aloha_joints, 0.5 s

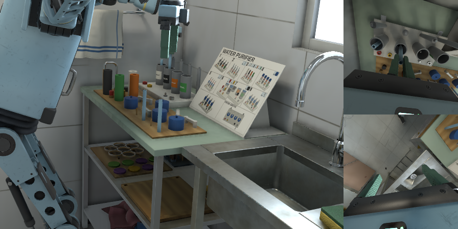R joints 10 110 27 126 -64 91 -112, 334 -371 353, -1 0 -100, 42 91 0, 110. L joints 125 52 -122 58 -72 79 13, 570 520 209, 0 1 -100, 20 -98 -1, 12. Torso joints 462. Base. Camera 25 -1581 543, 25 93 -28, 97 -24 6
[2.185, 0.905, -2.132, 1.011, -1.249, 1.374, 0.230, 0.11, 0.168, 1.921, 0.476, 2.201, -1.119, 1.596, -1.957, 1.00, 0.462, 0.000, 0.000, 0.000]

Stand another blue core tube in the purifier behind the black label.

[2.132, 0.901, -2.127, 1.003, -1.251, 1.328, 0.228, 0.00, 0.167, 1.921, 0.476, 2.201, -1.119, 1.595, -1.957, 1.00, 0.462, 0.000, 0.000, 0.000]
